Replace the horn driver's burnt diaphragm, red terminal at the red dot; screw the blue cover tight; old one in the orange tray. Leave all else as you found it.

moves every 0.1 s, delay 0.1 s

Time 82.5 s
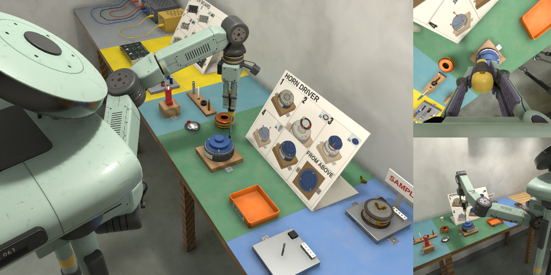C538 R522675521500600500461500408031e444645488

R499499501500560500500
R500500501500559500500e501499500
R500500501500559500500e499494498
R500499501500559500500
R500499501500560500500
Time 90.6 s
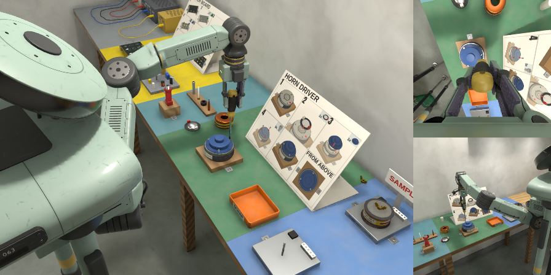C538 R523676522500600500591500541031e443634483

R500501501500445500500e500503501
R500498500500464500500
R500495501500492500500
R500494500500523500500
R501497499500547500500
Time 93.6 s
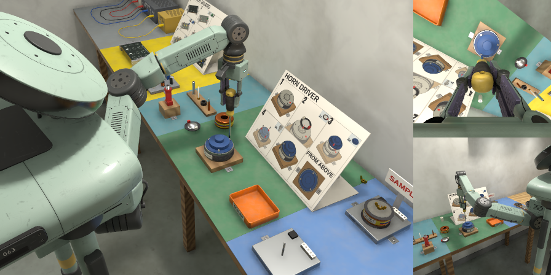C538 R522675522500600500417500556031e444645488

R500503500
R500505500500496500500
R500504500500475500500
R499503499500453500500
R499502499500444500500
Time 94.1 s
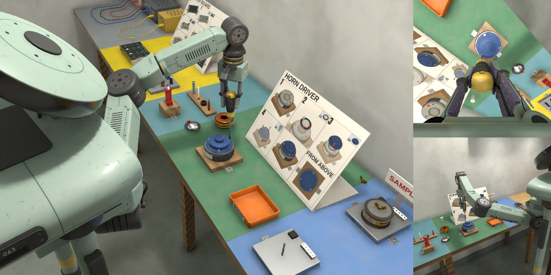C538 R522676522500600500406500534031e444646489

R500502499500441500500
R500502499500440501500
R500502499500442501500
R500502499500441500500e498487494
R500501500499441500500
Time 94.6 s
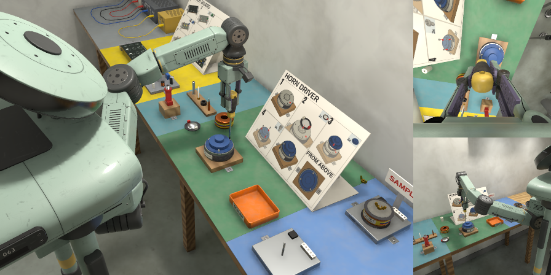C538 R522676521500600501427501432031e442641487

R501501500499440500500
R501501499500442501500
R501501499500441501500e501492496
R501501500500442500500e501499500
R501501500499440500500
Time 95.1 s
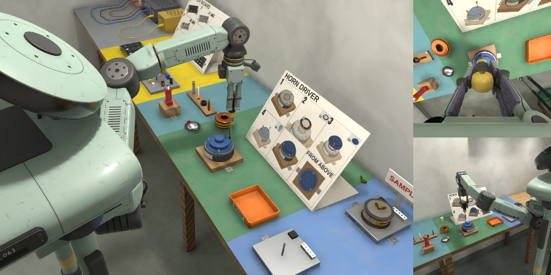C538 R523676521500600501528501404031e442634484

R501501500499440500500e502502501
R501501500500441500500
R501501501500440500500e502504502
R501501501500441500500
R501501501499441500500e501500500
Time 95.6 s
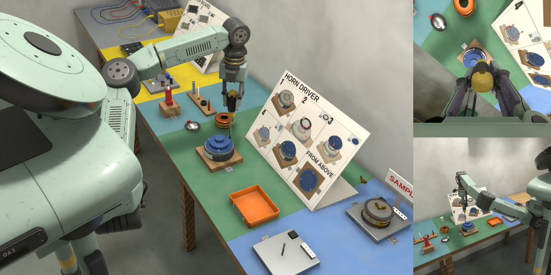C538 R523676521500600500599500484031e443634484

R500501501500442500500e500504502
R500501501500442500500
R499501501500440500500e499503501
R499501501500440500500
R499501501500441500500
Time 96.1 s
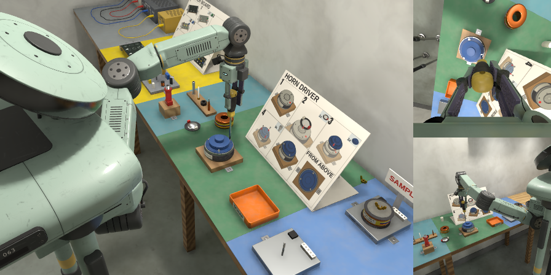C538 R523676522500600500560500580031e443635484

R499501501500445500500
R499501501500466500500
R500501500500487500500
R500501500500498500500
hold
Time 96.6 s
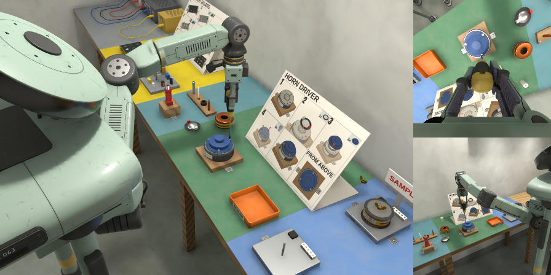C538 R522676522500600500499500600031e443631482

R500500500
R500497500
R500492500500504500500
R501490500500524500500
R501491500500545500500
R501491500500554500500
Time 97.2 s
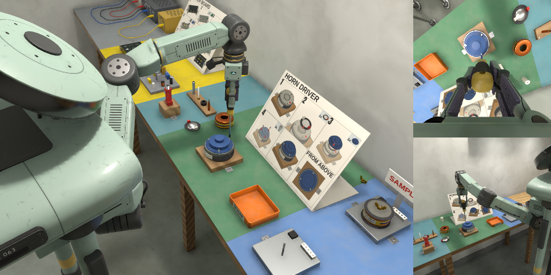C538 R522674522500600500514500599031e444631482

R499489500500557500500
R496488499500557500500e500510505
R493490499500557500500
R491495500500556500500
R489498499500556500500
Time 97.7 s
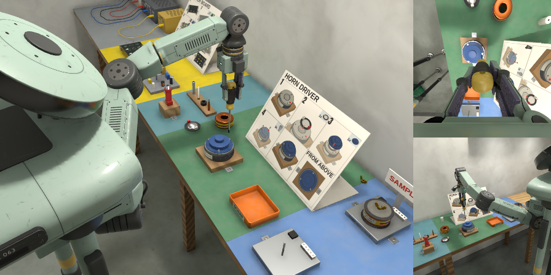C538 R521668522500600500593500538031e444636484

R486499499500556500500
R485500500500556500500
R484500500500557500500
R484500500500555501500e488501499
R484500500500556501500e486499497
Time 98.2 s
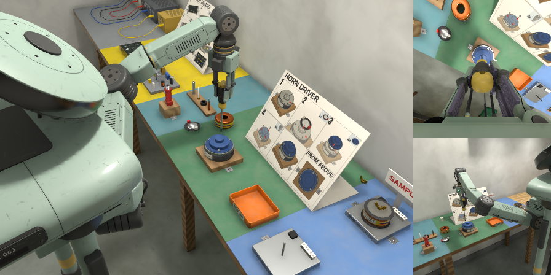C538 R514668521500600500578500438031e438641486

R485499500500556500500e487501498
R486500501500556500500e487499497
R487501501500557500500e489503499
R490505501499557500500e490501498
R493510501499556500500e491502499
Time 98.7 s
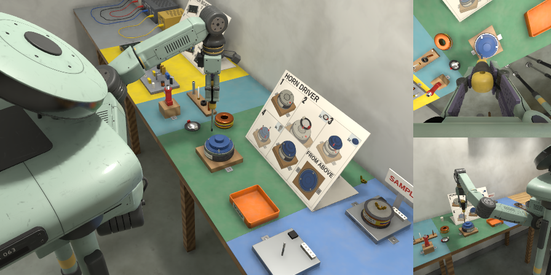C538 R506668522500600500484500401031e430641485

R495513501500557500500e492504500
R497514501500556500500e494504500
R499512501500556500500e497508502
R500509501500553500500e497500499
R500507500500533500500e498496498
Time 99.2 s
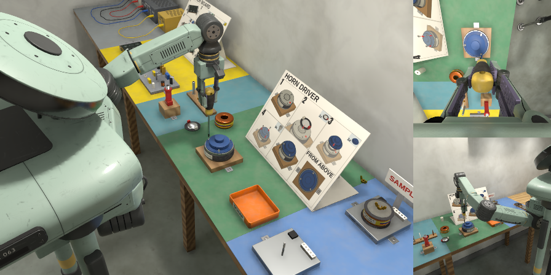C538 R503674522500600500406500465031e427643485

R499505500500509500500e497497498
R500504499500478500500
R500502499500454500500
R500502499500445501500
R500502499499442501500e501493497
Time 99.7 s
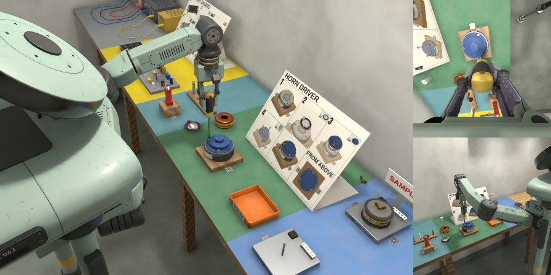C538 R503677522500600500405501470031e425641483

R500502499499442500500
R500502499499442500500
R501502499499442501500
R502502499499443501500e503497499
R501502500499442501500e503501501
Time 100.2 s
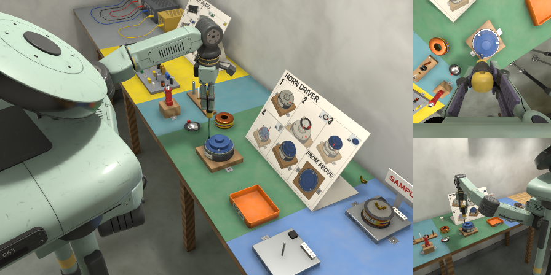C538 R504677522501600501491501400031e425635480

R501502500499442500500e502505503
R501502500499442500500
R501502500499442500500e502502502
R501502500499443500500e501502502
R501502501499441500500e502502502
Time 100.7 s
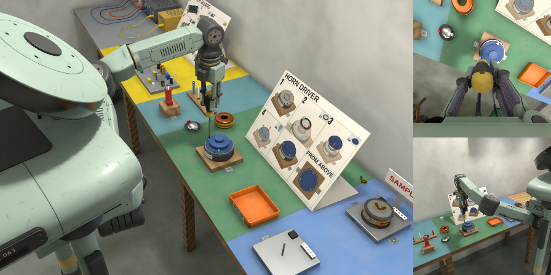C538 R504677522500600501584500445031e426635481

R501502501499442500500e502501501
R500502501499443500500e501499499
R500502501499443500500e500502501
R500502501499441500500e500505502
R500502501499442500500e500500500
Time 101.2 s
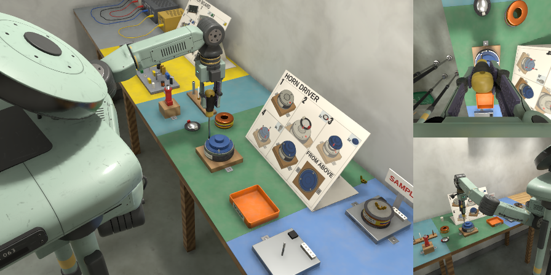C538 R504677522500600500587500549031e426635481

R499502500500446500500e499504502
R500502500500467500500
hold
R500502501499498500500
R500502500
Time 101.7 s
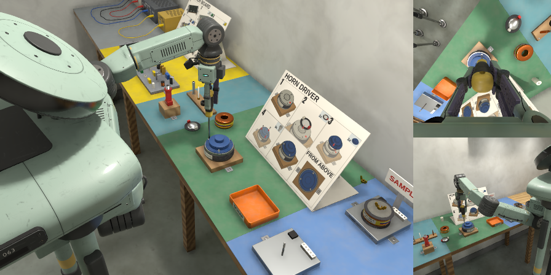C538 R504677523500600500532500595031e426635481

R500501500
R500498500
R500495500500505500500
R501495499500526500500
R501497499500548500500
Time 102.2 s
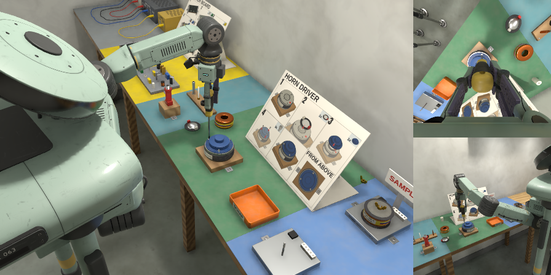C538 R504676523500600500534500594031e426635481

R501500499500558500500
R501500499500559500500
R501500499500559500500
R500500499500560500500
R499500499500560500500e500506502
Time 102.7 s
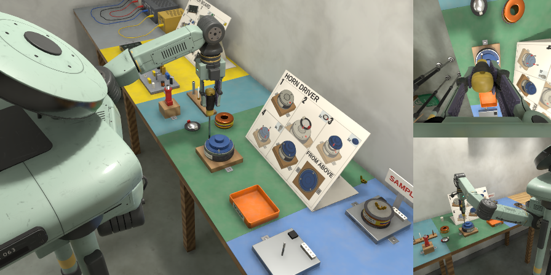C538 R505676522500600500598500521031e427642484

R499500499500561500500e499502500
R499499499500560500500
R499499499500560500500e498498499
R499500500500560500500
R499500500500559500500e499498499
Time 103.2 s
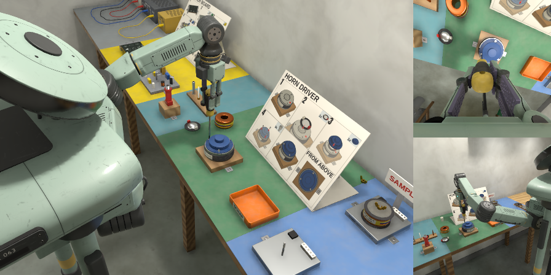C538 R504676522500600500561500421031e427644485

R499500500500559500500e498497498
R499499500500560500500
R499499500500559500500e499501500
R499501501500559500500e499498499
R499500501500560500500
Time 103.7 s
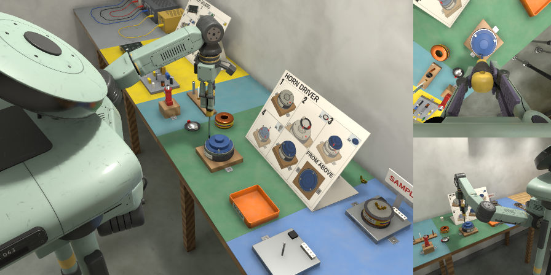C538 R504675522500600500456500410031e427644485

R500499501500560500500e500498499
R500500501500560500500
R499500501500559500500e499498499
R500500501500560500500e500497499
R500500501500555500500
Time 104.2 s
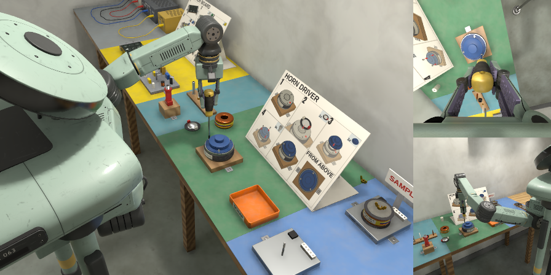C538 R503676522500600500400500501031e426644485

R501502500500534500500
R500505500500508500500
R500505500500478500500
R499503499500453500500
R499502499500443500500
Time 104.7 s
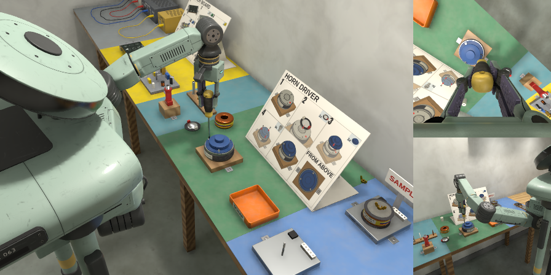C538 R504677523500600500407500538031e426645485

R500502499500440501500
R500502499499440501500
R500502499499439501500
R500502499499441500500
R501502499499440500500
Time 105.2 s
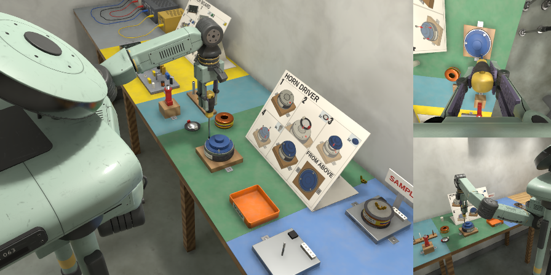C538 R504677522500600500424501435031e425638482

R501502499499440501500e502497499
R501502499499440501500e502500501
R501502499499441500500e502503502
R501502500499439500500e502501501
R501502500499440500500e502500501
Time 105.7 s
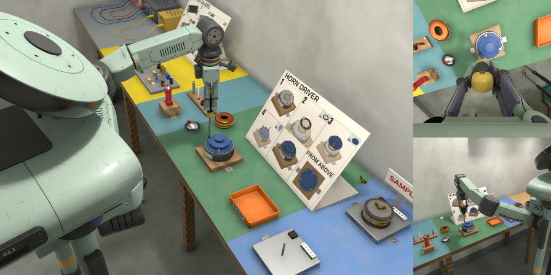C538 R504677522500600501526501403031e425635481

R501502500499441500500e502500501
R501502500499441500500e502502501
R501502501499440500500e502503502
R501502501499441500500
R500502501499440500500e501501501
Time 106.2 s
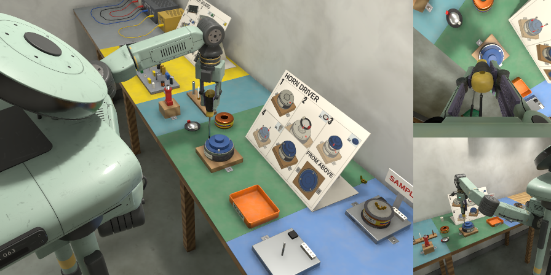C538 R504677522500600501598500481031e426635481

R500502501500441500500e500503501
R500502501500439500500e500500500
R500502501500439500500e499503501
R499501501500444500500
R499498501500465500500
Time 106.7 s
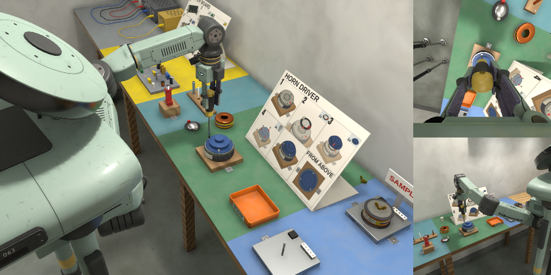C538 R504677523500600500559500580031e427635481

R500495500500491500500
R501495499500523500500e501507504
R501497499500547500500e501515508
R500500500500558500500
R501500499500561500500e501510505
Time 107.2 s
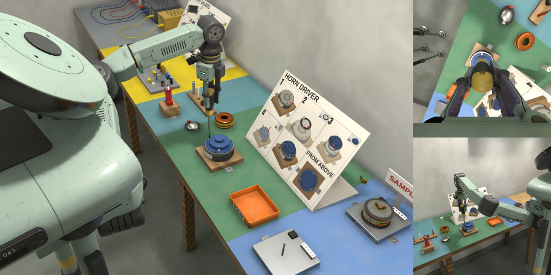C538 R504675523500600500563500578031e427636482

R501500498500561500500
R500500498500560500500
R500500499500559500500
R500500499500559500500
R499500499500560500500e500505502
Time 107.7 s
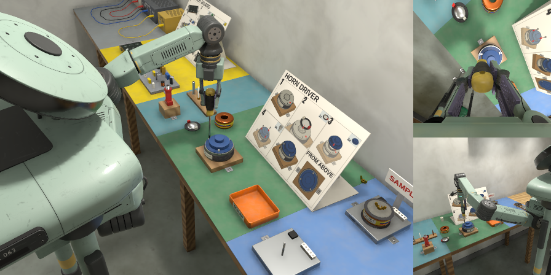C538 R504675522500600500597500477031e427643485

R499500500500559500500e500499500
R498499500500560500500e498495498
R499500500500560500500
R499500500500560500500e499499499
R499500500500561500500e499498499
